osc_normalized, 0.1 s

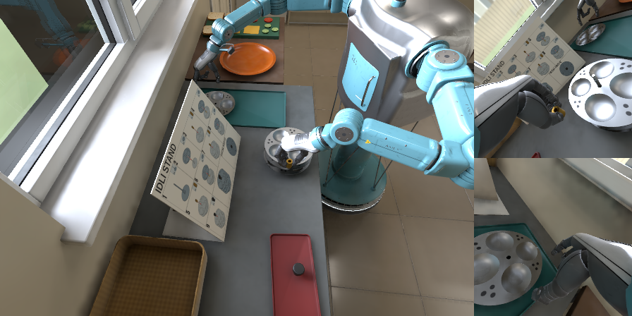R 706 -236 64, -2 17 -99, 99 12 0, 51, tips 17 -3 123, 21 93 125, 6 34 76. L 532 298 138, 4 -2 -100, -88 46 -5, 9, tips 15 -34 124, 24 -57 126, 6 -59 125. Base. Camera 780 745 810, -11 -59 -80, -97 23 -3

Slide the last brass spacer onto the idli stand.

[0.000, 0.000, 0.000, 0.000, 0.000, 0.000, -0.06, 0.000, 0.000, 0.000, 0.000, 0.000, 0.000, 0.000, 0.000, 0.000, -0.035, -0.121, 0.034, -0.005, 0.002, -0.081, 1.00, 0.000, 0.000, 0.000, 0.000, 0.000, 0.000, 0.000, 0.000, 0.000, 0.000, 0.000, 0.000]
